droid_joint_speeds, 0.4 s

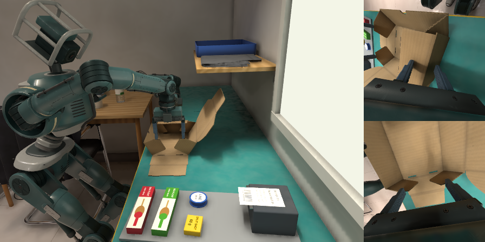R joints 117 7 -121 81 -58 70 -36, 486 -6 99, 1 0 -100, 99 13 1, 102. L joints 71 65 -69 103 108 -73 41, 457 223 79, 6 -55 -84, -10 83 -55, 53. Torso joints 252. Base. Camera 707 -949 539, -16 92 -36, 99 16 -4

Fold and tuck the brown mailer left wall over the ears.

[-0.03, 0.00, -0.03, 0.04, -0.04, -0.05, 0.06, 0.37, 0.00, 0.00, 0.00, 0.00, 0.00, 0.00, 0.00, 0.52, 0.000, 0.000, 0.000, 0.000]
